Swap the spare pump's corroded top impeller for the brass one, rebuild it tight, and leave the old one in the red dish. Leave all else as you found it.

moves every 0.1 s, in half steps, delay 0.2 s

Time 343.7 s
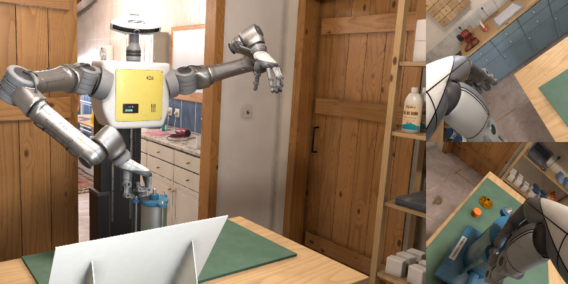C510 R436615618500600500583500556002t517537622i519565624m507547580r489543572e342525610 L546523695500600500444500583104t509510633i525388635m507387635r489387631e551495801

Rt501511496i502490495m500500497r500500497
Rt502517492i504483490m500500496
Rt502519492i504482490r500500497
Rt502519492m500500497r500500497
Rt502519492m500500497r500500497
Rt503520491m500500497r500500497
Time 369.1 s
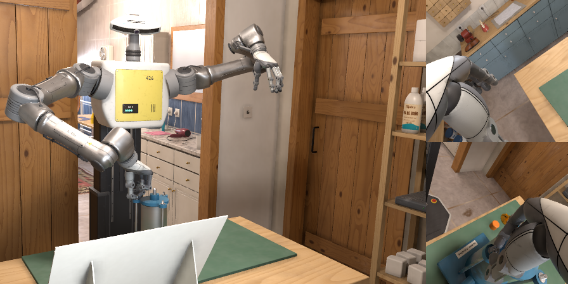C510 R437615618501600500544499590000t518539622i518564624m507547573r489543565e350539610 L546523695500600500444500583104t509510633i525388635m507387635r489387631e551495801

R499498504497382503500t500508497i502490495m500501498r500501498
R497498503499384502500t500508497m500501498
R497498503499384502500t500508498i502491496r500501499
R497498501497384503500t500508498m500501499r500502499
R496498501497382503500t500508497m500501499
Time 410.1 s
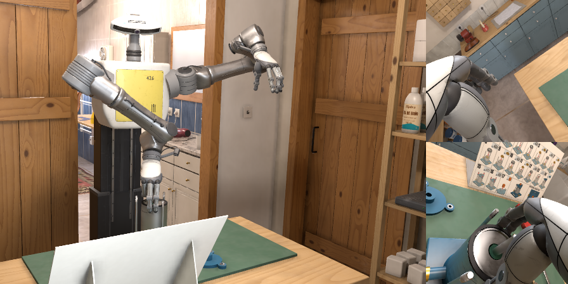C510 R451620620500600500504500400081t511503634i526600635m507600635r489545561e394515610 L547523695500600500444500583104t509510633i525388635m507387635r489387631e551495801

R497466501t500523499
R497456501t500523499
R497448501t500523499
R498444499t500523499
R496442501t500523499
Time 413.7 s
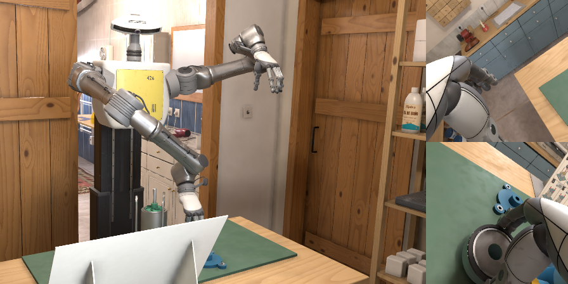C510 R486651634500600500534500406081t511503634i526600636m507600635r489547560e422540626 L547523695500600500444500583104t509510633i525388635m507387635r489387631e551495801

Rt499522499
Rt499522499
Rt499522499
Rt499522500
R497498501t499511500i499495500m500494500
R497498501500498500500t500501500i500500501m500499500
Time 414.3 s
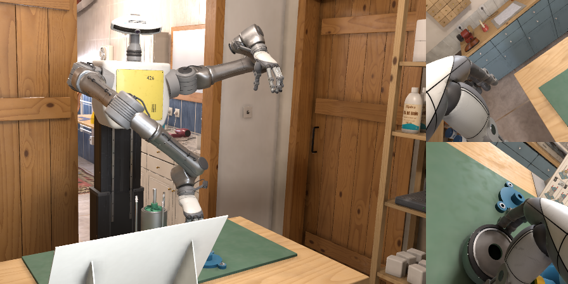C510 R486654634500600500534500406081t511503634i526600636m507600635r489547560e423542627 L547523695500600500444500583104t509510633i525388635m507387635r489387631e551495801

Rt500499500i500501500m500501500
hold
Ri500501500m500501500
Rt500499500i500501500m500501500
R497488501t499495500i500505500m500505500
R496468501t499491500i500508500m500509500r500498505
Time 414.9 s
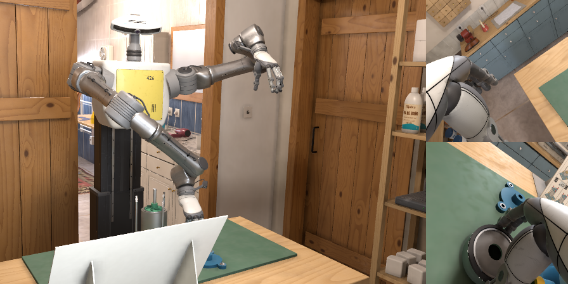C510 R486654634500600500535500406085t510501634i526603636m507602635r489547560e423542627 L547523695500600500444500583104t509510633i525388635m507387635r489387631e551495801

R496456499500502500500t499491499i500506500m500510500r500497507
R497456501i500505499r500497507
R497468501r500499506
hold
R497496501r500500503
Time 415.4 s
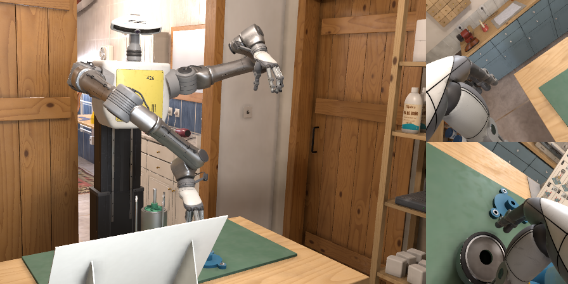C510 R486646634500600500534500406104t509491633i526611635m507613635r489543568e422537625 L546523695500600500444500583104t509510633i525388635m507387635r489387631e551495801

hold
hold
R497480501500502500500t501506501i500494501m500496500
R497458501500504500500t502510501i500490501m500493500
R497434501500506500500t502512501i500488500m500490500
R496418499500508500500t502511500i500489500m500489500
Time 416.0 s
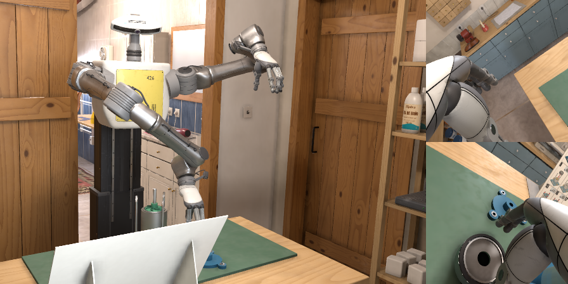C510 R486644634500600500533500406104t509491633i526611635m507612635r489543571e422534625 L547523695500600500444500583104t509510633i525388635m507387635r489387631e551495801

R498404499500510500500t502511500i500490500m500489500
R496398501500512500500t502511500i500490500m500489500
R496394501502512501500t502511500i500489500m500489500
R491396497501510503500t502511500i500489500m500489500
R475402491499510502500t502509500i500490500m500489500
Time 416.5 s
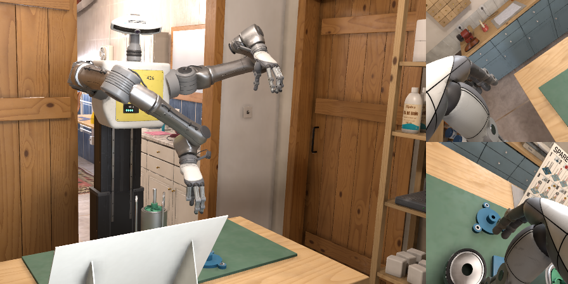C510 R486622634501600500526499403068t512510634i526593636m507596635r489543571e420519622 L546523695500600500444500583104t509510633i525388635m507387635r489387631e551495801

R455412484500512500500t500502500i500495500m500495500
R431436473500512500500t500502500i500496500m500495500
R415458466502512501500t500499500i500499500m500499500
R404482460501512503500t500505499i499496499m500497499r500500499
R402492459499512502500t500500501i500499500m500499500r500500501
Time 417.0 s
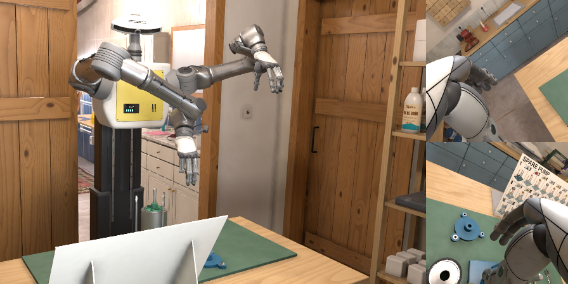C510 R478599631501600499516499401046t514520634i526580636m507583635r489543571e410502618 L547523695500600500444500583104t509510633i525388635m507387635r489387631e551495801

R409498464499510502500t500501500i500499500r500500501
R420502469500510500500t500508499i500497500m500496500r500500499
R443512480t500501500i500501500m500499500r500500499
R468520489501504503500
R487516495r500500501
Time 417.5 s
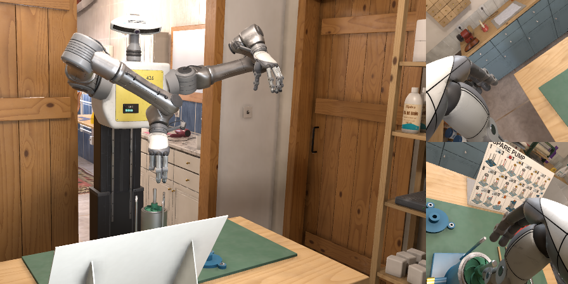C510 R455597621501600500507500400040t514523634i526578635m507580635r489543572e391498612 L546523695500600500444500583104t509510633i525388635m507387635r489387631e551495801

R494506498500502500500
hold
hold
R495514502
R497534501
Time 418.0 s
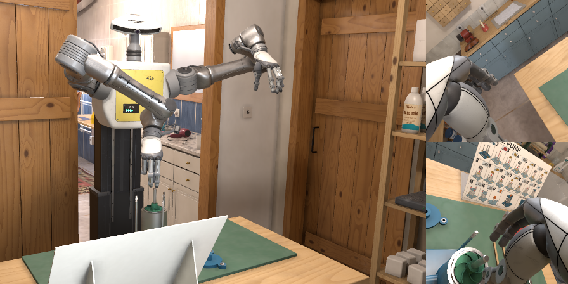C510 R451600619500600500505500400041t514522634i526579635m507579635r489543572e388500611 L547523695500600500444500583104t509510633i525388635m507387635r489387631e551495801

R497550501
R497554501
R497552501e521534501
R497546501e522532504
R497532501e513524500
